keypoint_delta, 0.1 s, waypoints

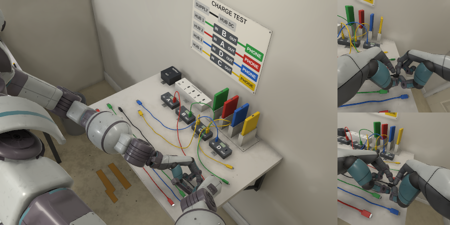R 111 1041 567, -22 94 26, 77 0 64, 0, tips 24 45 132, 27 71 135, 9 56 79. L 93 1027 587, 48 66 -58, -74 -5 -67, 10, tips 21 -36 153, 23 -79 155, 8 -55 93. Base. Camera 1882, 0 73 69, 100 0 0

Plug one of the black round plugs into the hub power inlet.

R499500501502501498502501498t501505497i501492496m500500500 L500500500497500497503500503t500500500i500500500m500500500 B500500500
